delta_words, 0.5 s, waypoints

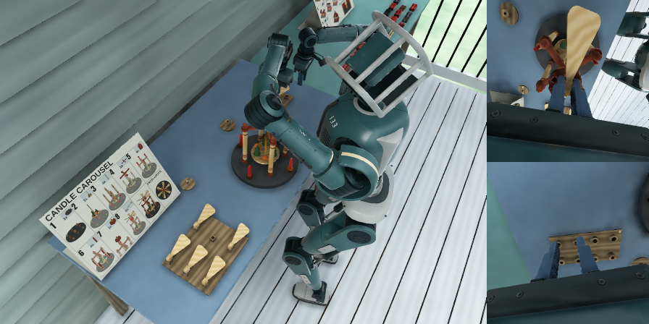R 253 1066 1303, 0 100 0, -45 0 -89, 28. L 107 914 1028, -3 100 -5, 84 0 -55, 11. Base. Camera 1249, 0 78 62, 100 0 0

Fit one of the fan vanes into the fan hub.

R right 0 L left 1 down 9 near 3 tipaway 0 close 11 B500500500
